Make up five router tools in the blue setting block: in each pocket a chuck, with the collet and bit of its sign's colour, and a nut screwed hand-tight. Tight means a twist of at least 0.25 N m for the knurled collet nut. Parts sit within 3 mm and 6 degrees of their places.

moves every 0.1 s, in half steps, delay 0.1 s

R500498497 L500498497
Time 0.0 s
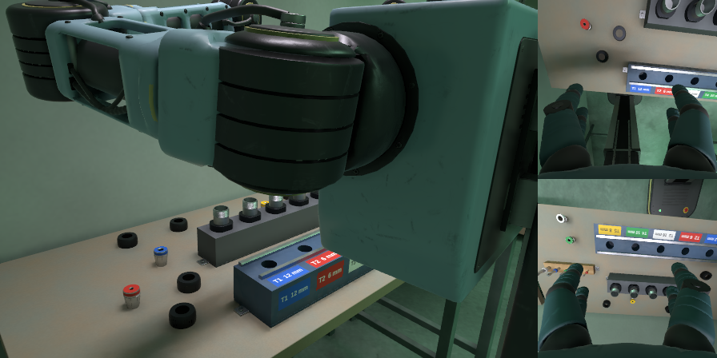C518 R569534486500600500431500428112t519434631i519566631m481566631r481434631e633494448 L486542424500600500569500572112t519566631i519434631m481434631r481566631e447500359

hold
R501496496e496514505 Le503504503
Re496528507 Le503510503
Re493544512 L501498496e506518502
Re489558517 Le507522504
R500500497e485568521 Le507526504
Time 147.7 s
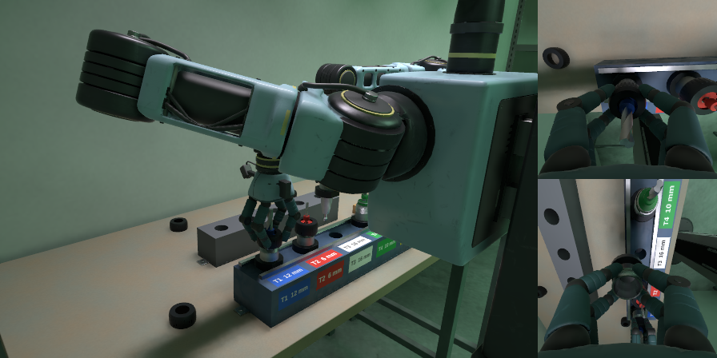C518 R537568469499600501566501425011t520487629i519514629m481514629r481485630e604514507 L502586429500600500584500554028t519521630i519477630m481479630r481522630e457508372

Ri502461470m502461470r502540469 L500502500500650500500i506542475m506542473r506459474
Ri502461470m502461470r502540469 L500502500500650500500i506542475m506542473r506459474
Ri502461470m502461470r502540469 L501504498500650500500i506542475m506542473r506459474
Ri502461470m502461470r502540469 L503504500500650500500i506541475m506542473r506459474e499502502
Ri502461470m502461470r502540469 L503504500500650500500i506541475m506542473r506459474
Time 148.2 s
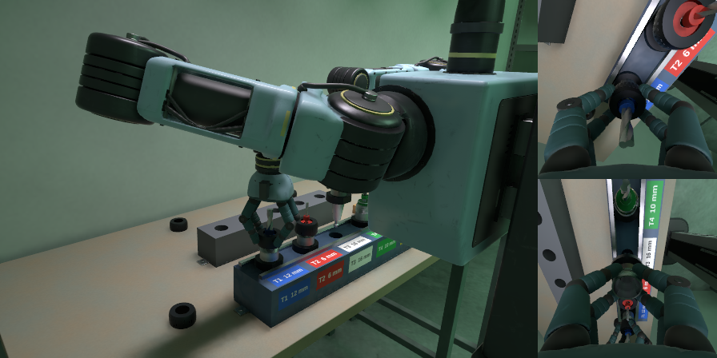C518 R541569464500600500566500425011t519486629i519514629m481514629r481485630e605514507 L502586429500600500592500460028t519521630i519477630m481479630r481522630e457509371

Ri502461470m502461470r502540469 L503502500500650500500i506541475m506542473r506459474
Ri502461470m502461470r502540469 L503502500500650500500i506542475m506542473r506459474
Ri502461470m502461470r502540469 L503502500500652500500i506542475m506542473r506459474e499504502
Ri502461470m502461470r502540469 L503504500500652500500i506542475m506542473r506459474
Rt498524487i502461470m502461470r502540469 L503504500500642500500i506541475m506542473r506459474
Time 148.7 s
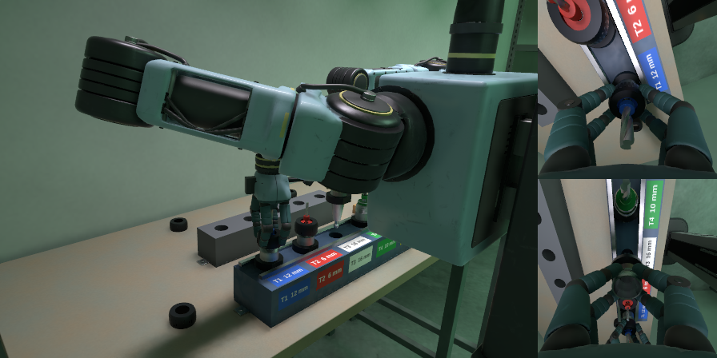C518 R541570464500600500566500425011t519486629i519514629m481514629r481485630e605514507 L502586429500600500517500402028t519521630i519477630m481479630r481522630e457509371

Ri502461470m502461470r502540469 L503502500500602500500i506541475m506542473r506459474
Ri502461470m502461470r502540469 L503502500500560500500i506541475m506542473r506459474
Ri502461470m502461470r502540469 Li506542475m506542473r506459474
Ri502461470m502461470r502540468 Li506542475m506542473r506459474
Ri502461470m502461470r502540468 Li506542475m506542473r506459474
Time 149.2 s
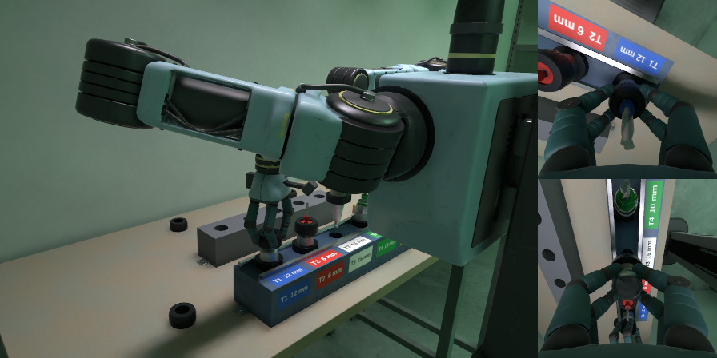C518 R541569464500600500566500425011t520486629i519514629m481514629r481485630e605514507 L502586430500600500455500411028t519521630i519477630m481479630r481522630e457510372

Ri502461470m502461471r502540469 Li506542475m506542473r506459474
Ri502461470m502461471r502540469 Li506541475m506542473r506459474
Ri502461470m502461470r502540469 Li506541475m506542473r506459474
R503498500i502461470m502461470r502540469 Li506541475m506542473r506459474
Ri502461470m502461470r502540469 Li506541475m506542473r506459474
Ri502461470m502461471r502540469 Li506541475m506542473r506459474
Ri502461470m502461471r502540469 Li506541475m506542473r506459474
Ri502461470m502461471r502540469 Li506542475m506542473r506459474
Ri502461470m503461471r502540469 Li506542475m506542473r506459474
Ri503461470m503461470r502540468 Li506542475m506542473r506459474
Ri503461470m503461470r503540468 L501498498500500500500i506541475m506542473r506459474
Ri503461470m503461470r503540468 Li506541475m506542473r506459474
Ri503461470m503461470r503540468 Li506542475m506542473r506459474
Ri503461470m503461470r503540468 Li506542475m506542473r506459474
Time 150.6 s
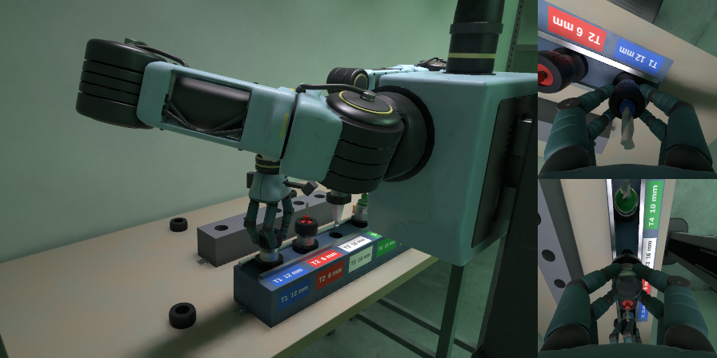C518 R542570464500600500566500425011t520486629i519514629m481514629r481486629e605514507 L502586430500600499454500411028t519521630i519477630m481479630r481522630e457510372

Ri503461470m503461470r503540468 Li506542475m506542473r506459474
R501502498i503461470m503461470r503540468 L501500498t499485495i503526490m503526489r503474489
R501514498i503461470m503461470r503540468 L503502500500496500500t500499499i500503499m500503499r500497499
R501534498i503461470m503461470r503540468 L503504500500492500500t500502500i500498500m500498500r500502500
R501560498i503461470m503461470r503540468 L503504497500486500500t499504500i500496500m500496500r500503500
R501576498i503461470m503461470r503540468 L503504497500464500500t499507500i500492500m500491500r500507500
R503582497i503461470m503461470r503540468 L503502497500426500500t499508500i500492500m500490500r500508500
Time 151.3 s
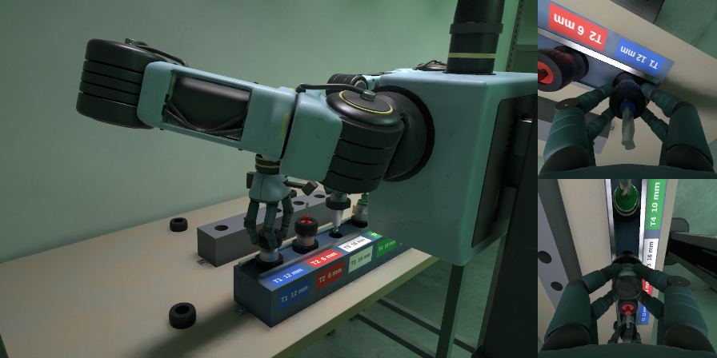C518 R541576464500600500566500425011t520486629i519514629m481514629r481486629e604518507 L502586430500600499458500409036t519525630i519473631m481475631r481526631e457510372

R503574497i503461470m503461470r503540468 L501500498502390501500i500494500r500508500
R503562497i503461470m503461470r503540468 L501498498502366501500i500498500m500497500r500504500e502496501
R503548497i503461469m503461470r503540468 L501498498502354501500r500501500
R501532498i503461469m503461470r503540468 L503500497500350500500
R501518498i503461470m503461470r503540468 L503500497500350500500t500500501e500494500
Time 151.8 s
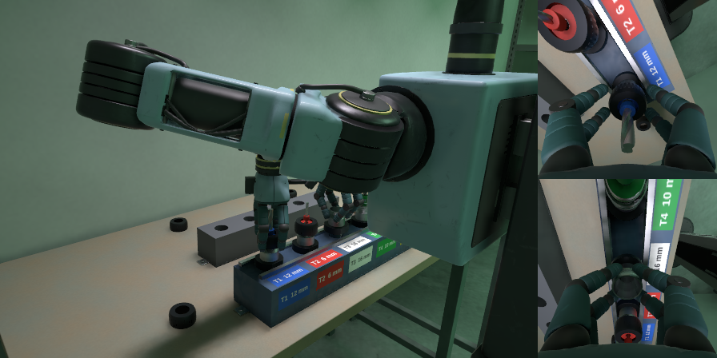C518 R541589464500600500566499425011t520486629i519514629m481514629r481486629e603524507 L502586430500600500522500402049t519532630i519467631m481467631r481533631e457510372

Ri503461470m503461470r503540468 L501500498500350500500
Rt497523487i503461470m503461470r503540468 L501498498502350501500
R501498498i503461470m503461470r503540468 L501500498502348501500
Ri503461470m503461470r503540468 L501500498502348501500e500496500
Ri503461470m503461470r503540468 L501500498500348500500
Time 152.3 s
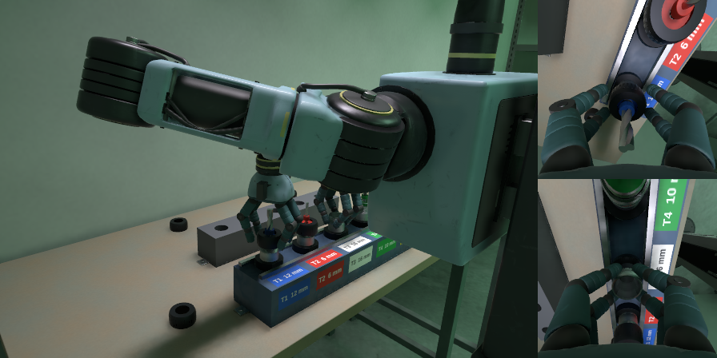C518 R541592464500600500566500425012t519486629i519514629m481514629r481486629e603525507 L502586430500600500597500476049t519532631i519468631m481468631r481532631e457509372

Ri503461470m503461470r503540468 L501498498500350500500
Ri503461470m503461470r503540468 L501498498500350500500e502494501
Ri503461470m503461470r503540468 L501498498502350501500
Ri503461470m503461470r503540468 L501500498502350501500
Ri503461470m503461470r503540468 L501500498502350501500
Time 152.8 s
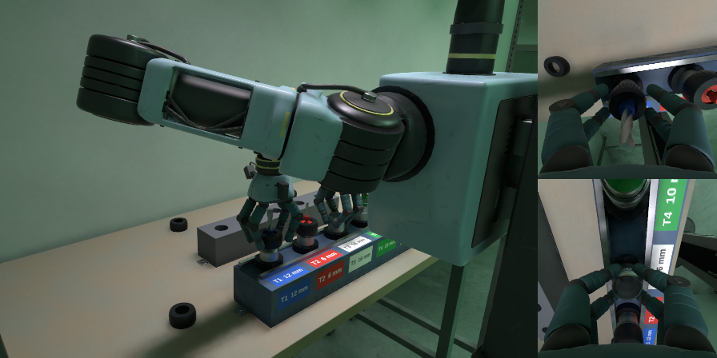C518 R541592464500600500566500425012t519486629i519514629m481514629r481486629e603525507 L502586430500600500572500569049t519532631i519468631m481468631r481532631e457509372

Rt498524488i503461470m503461470r503541468 L501500498500350500500e502494504
Ri503461470m503461470r503541468 L501498498500348500500
Ri503461470m503461470r503541468 L501498498500348500500
Ri503461470m503461470r503541468 L501500498500348500500
Ri503461470m504461470r503541468 L501500498500350500500e503496505
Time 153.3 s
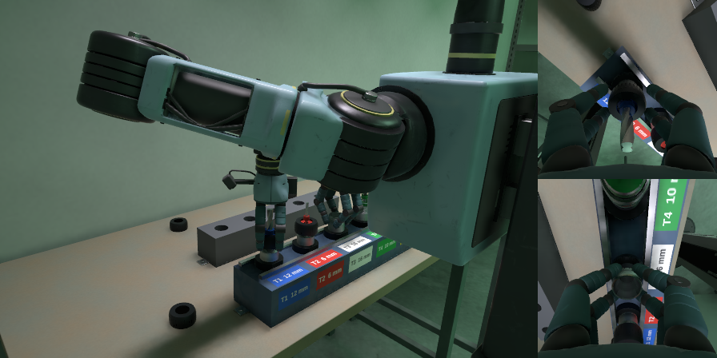C518 R541592464500600500566500425012t519486629i519514629m481514629r481486629e603525507 L502586430500600500490500600049t519532631i519468631m481468631r481532631e457508372

Ri504461470m504461470r503541468 L501500498500350500500
Ri504461470m504461470r503541467 L501498498500350500500
Ri504461470m504461470r503541467 L501498498500350500500
Ri504461470m504461470r503541467 L501498498500350500500e503494503
Ri504461470m504461470r503541467 L501500498500348500500t500489500i500510501m500510501r500490501
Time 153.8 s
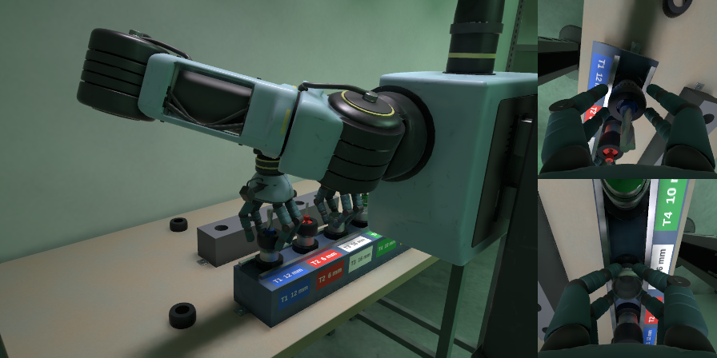C518 R541592464500600500566500425012t519486629i519514629m481514629r481486629e603525507 L502586430500600500411500545049t519532631i519468631m481468631r481532631e458507372

Ri504461470m504461470r503541467 L501500498500348500500t500488500i500512501m500512501r500488501
Ri504461470m504461470r504541467 L503500500500368500500t500497500i500504500m500504500r500496500
Ri504461470m504461470r504541467 L501498498500412500500t500487495i500521493m500521493r500479493
Ri504461470m504461470r504541467 L503498500500454500500t500475489i500537481m500537481r500464482
Ri504461470m504461470r504541467 Lt500469485i500543475m500543475r500458475
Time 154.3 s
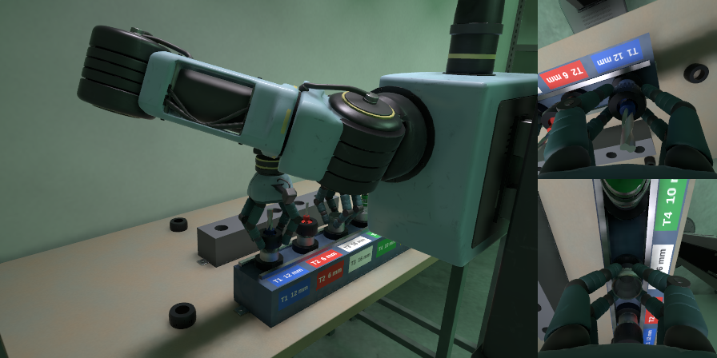C518 R541592464500600500566500425012t519486629i519514629m481514629r481486629e603525507 L502586430500600500410500457033t519525631i519476631m481476631r481524631e458507372

Ri504461470m504461470r504541467 Lt500476490i500534483m500534483r500467483
Ri504461470m504461470r504541467 Lt499477491i500533484r500468484
Ri504461470m504461470r504541467 Lt499476490i500536482m500535482r500466482
R501502498t499514494i502475486m502475486r502526485 L503498497500520500500t499472486i500541475m500541475r500460476e502494501
R501500498t500501499i500498499m500498499r500503499 L501498498500564500500t499476490i500536481m500536481r500465482
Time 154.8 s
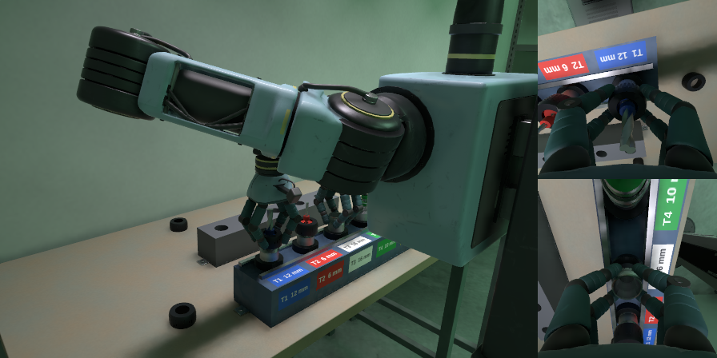C518 R541592464500600500566500425012t519486629i519514629m481514629r481486629e603525507 L502587430500600500413500450029t519523630i519477630m481477630r481522630e458507372

Rt500498500i500502500m500502500r500498500 L501498498500606500500t499478491i500534483m500533483r500468484
R503498500t500496500i500504500m500504500r500496500 L501498498500636500500
Rt499494500i500506500m500506500r500494500 L501498498500646500500t499475489i500538479m500538479r500464480e500504503
R503496500t499492502i500508501m500508501r500493501 L501498498500652500500t499472487i500542475m500541475r500460476
R501492498t499493502i500507501m500508501r500492501 L501498498500652500500t499469485i500545471m500545471r500456472
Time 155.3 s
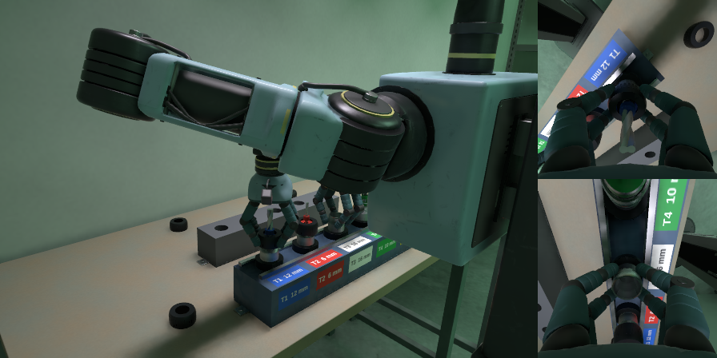C518 R541591464500600500566500425023t519480629i519519630m481520630r481480630e603525507 L502587430501600500402501520029t519522630i519477630m481477630r481522630e458507372

R501482498t500496501m500505501r500496501 L501498498502654501500
R501468498i500502501m500502501 L501498498502654501500e502502504
R501452498 L501498498502654501500r500457472
R501440498e501464498 L501498498502654501500
R503434500e506462499 L501498498500652500500
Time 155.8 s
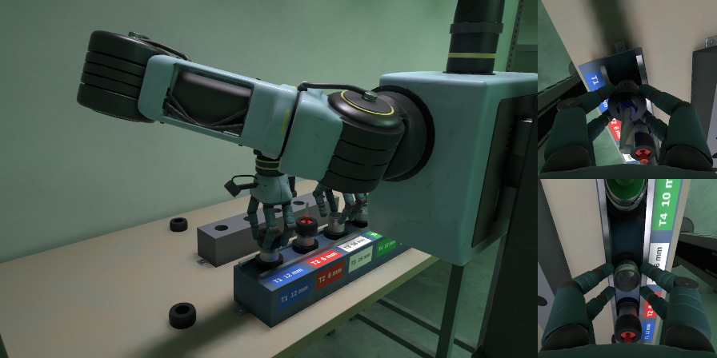C518 R541586464500600500566500425034t519475631i519525631m481525631r481475631e604523507 L502587430500600500466500594029t519522630i519477630m481478630r481522630e457508372

R504442501e510468500 L501498498500652500500
R507456504 L501498498500654500500
R506474505 L501498498502654501500e500502500
R505486504 L501498498502654501500
R504494501 L501498498503654500500
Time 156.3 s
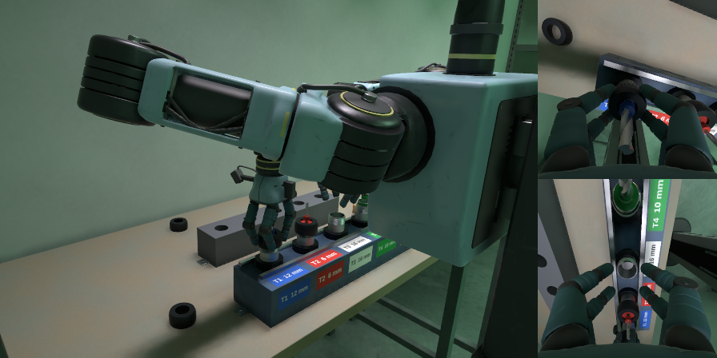C518 R542577465500600500566500425034t519475631i519525631m481525631r481475631e606518507 L502587429500600500562500578029t519522630i519477630m481478630r481522630e457509372

L501498498500654500500
L501498498500652500500e498500496
L501498498500652500500
L501498498500652500500
L501498498500654500500
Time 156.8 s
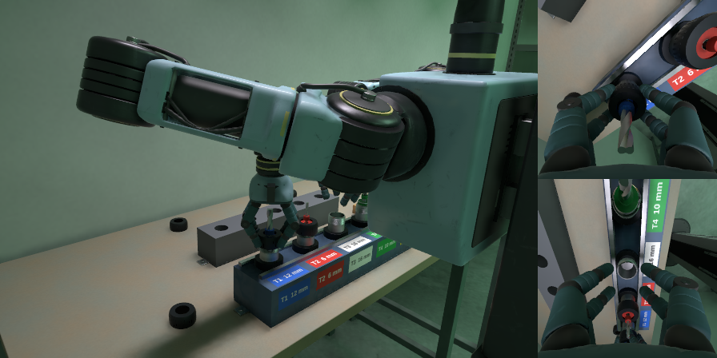C518 R542577465500600500566500425034t519475631i519525631m481525631r481475631e606517507 L502587429499600500599501488029t519522630i519477630m481478630r481522630e457509372

L501498498500654500500e500504500
L503498500498654499500
L503498500498654499500
L503498500498654499500e498498499
L501498498500654500500
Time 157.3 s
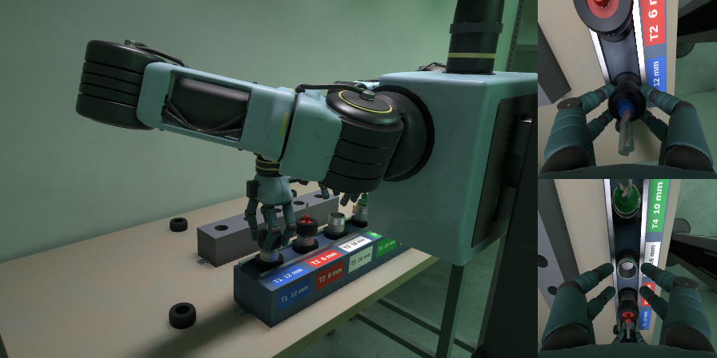C518 R542577465500600500566500425034t519475631i519525631m481525631r481475631e606517507 L502587429500600500541500409029t519522630i519477630m481478630r481522630e457510372

L501498498500654500500
L503498500500632500500
L503498500500590500500
hold
Lt499471486i501543473m501543473r501459474
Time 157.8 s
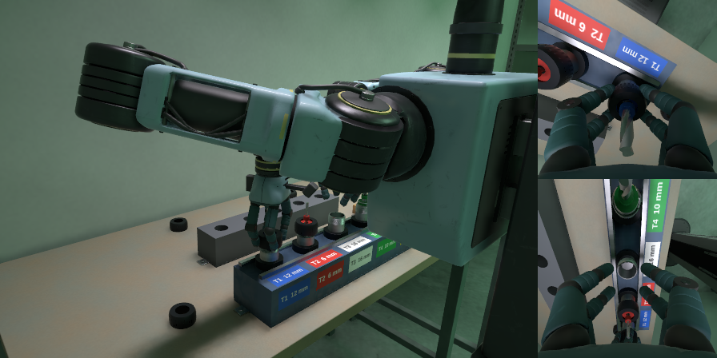C518 R542577465500600500566500425034t519475631i519525631m481525631r481475631e606517507 L502587430500600500458501409029t519522630i519477630m481478630r481522630e457511371

Lt499477491i501536481m501536481r501465482
Lt499479492i501534483m501534483r501468484
Lt499477491i501536481m501536481r501466483
R503492500t500498501i500502500m500502500r500498500 Lt500487496i500522492m500521492r500480493
R506478502500506500500 L503496497500496500500t500499500i500502500m500502500r500498500
R516458515500510500500t500498500 L503498497500492500500t500502500i500498500m500498500r500502500
